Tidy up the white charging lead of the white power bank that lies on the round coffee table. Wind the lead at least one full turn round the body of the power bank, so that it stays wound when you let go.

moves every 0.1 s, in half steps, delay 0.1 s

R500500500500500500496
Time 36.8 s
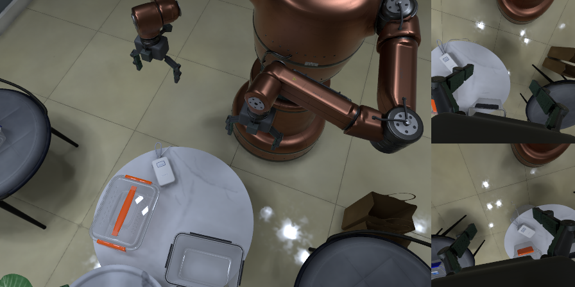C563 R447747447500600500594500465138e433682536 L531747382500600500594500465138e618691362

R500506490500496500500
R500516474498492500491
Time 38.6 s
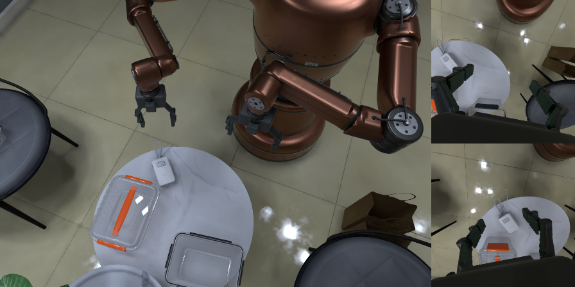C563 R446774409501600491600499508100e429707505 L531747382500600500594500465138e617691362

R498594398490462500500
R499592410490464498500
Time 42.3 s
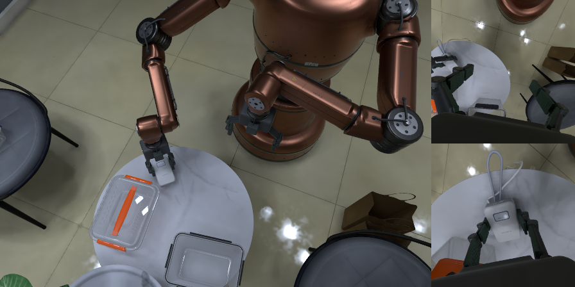C563 R448816383506599484592500539067e442734481 L531747382500600500594500465138e618691362

hold
R502488500498502498500 L508502498500504506500
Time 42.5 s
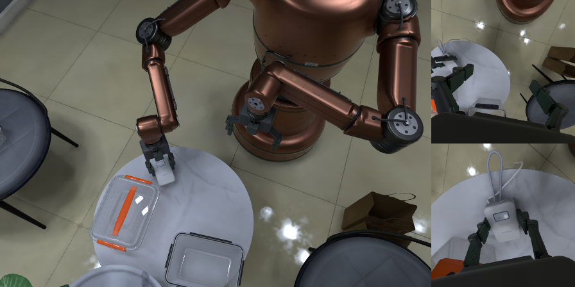C563 R448816383506599485592500539067e442734481 L531747381500600500594500465138e618691362

R506478500 L514506498500508512494
R512456500498500498500 L524512494500514520500
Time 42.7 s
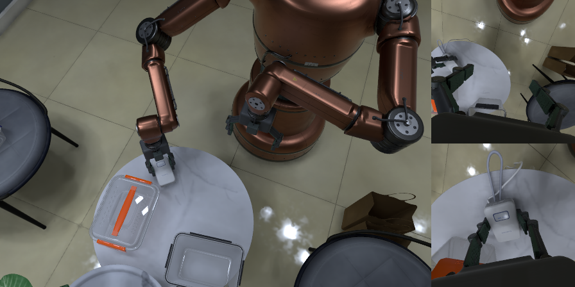C563 R448815383507599484592500538067e442734481 L531747381499600500593501464138e618691362

R522436502498498498500 L530516492498518528490
R528408502498496496500 L536520491497522534500
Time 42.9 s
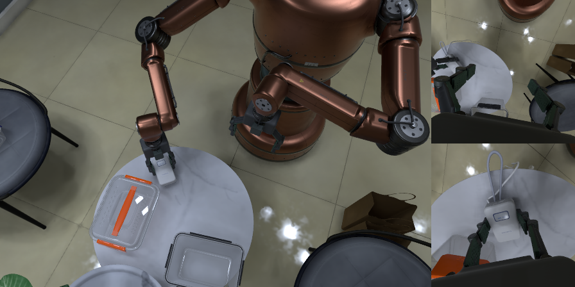C563 R449812383507598484592500538067e441733482 L533748381493600500592506461130e622693361

R538386503498494496500 L540524491497524538494
R546372505498490494500 L540526493497526540500
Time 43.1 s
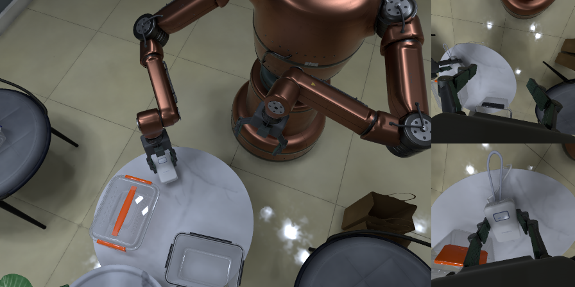C563 R451805383508598483592499539067e440731483 L536750380484599500588514455126e631696361

R556368505498488494500 L540528493497526540493
R564366509498486492500 L538526495497526540500
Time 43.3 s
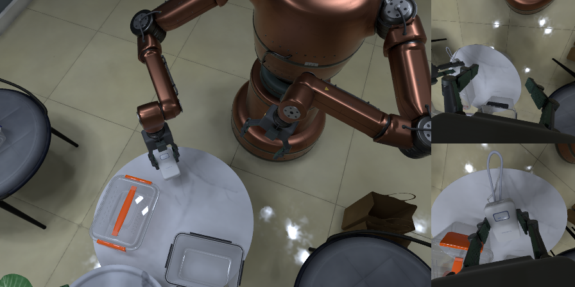C563 R455795383510598482591498542067e438728484 L539752379473596501583524449120e641700362

R572366509498484490500 L536526495497526540494
R582364509498480490500 L536528497497528540500
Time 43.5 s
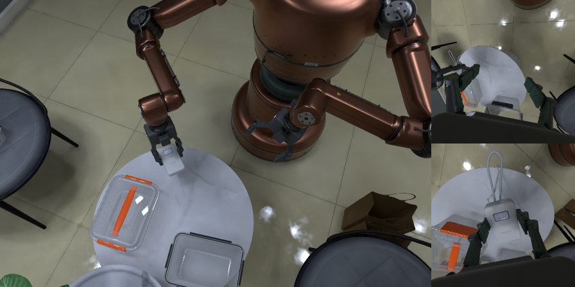C563 R460785384512598482589497545067e436724484 L542754379463593503576532443116e652704364

R590364509498478488500 L534528497497528542494
R598364511498478488500 L532530496497528542500
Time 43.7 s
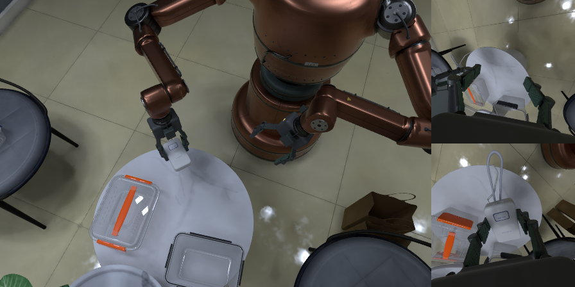C563 R466774384516597482587495550067e435720483 L544757379453588505567539437111e662707368

R604364512498478486500 L530528496497526542493
R608362512498478486500 L528530498497526540500
